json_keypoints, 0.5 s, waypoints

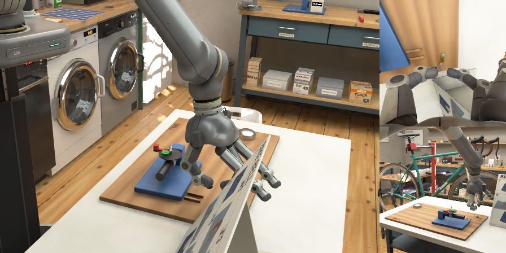R 790 27 938, 20 1 -98, 97 13 20, 18, tips 0 -22 158, 30 124 157, 0 19 160, -30 125 157. Camera 1243 -713 1478, -53 74 -42, 80 60 4
{"arm": {"points": [766.2, 25.7, 1055.3, 771.9, 24.4, 933.9, 808.8, 29.2, 941.6], "thumb": [0.0, -22.0, 157.7], "index": [30.3, 124.2, 156.9], "middle": [0.0, 19.3, 160.3], "ring": [-30.3, 124.7, 156.8]}}

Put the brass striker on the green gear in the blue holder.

{"arm": {"points": [802.1, 27.0, 1018.5, 783.7, 25.0, 898.4, 821.2, 30.0, 898.6], "thumb": [0.0, -21.5, 157.8], "index": [30.3, 124.3, 156.8], "ring": [-30.3, 124.8, 156.8]}}
